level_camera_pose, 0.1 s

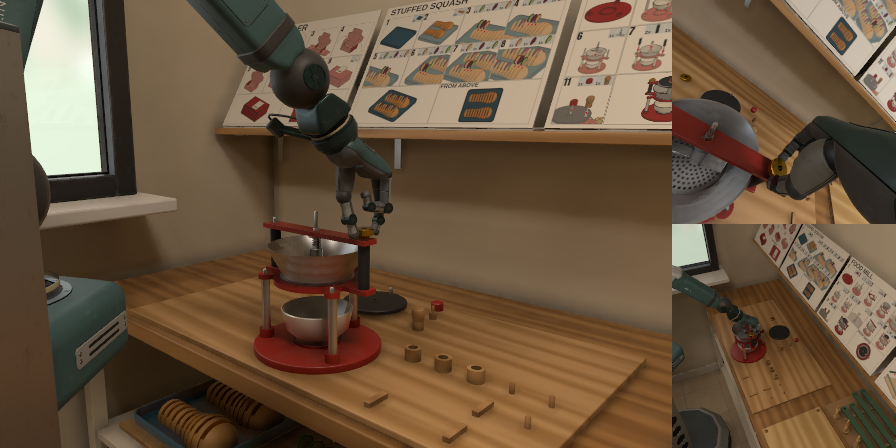R 40 156 820, 0 100 0, 83 0 55, 13, tips 13 28 125, 15 66 126, 6 44 71. Base. Camera 382, 0 18 98, 100 0 0
R510539455500600500583500555013t500500500i500500500m500500500 B500500500

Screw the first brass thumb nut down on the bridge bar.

R510539455500600500583500555018t501497500i501505500
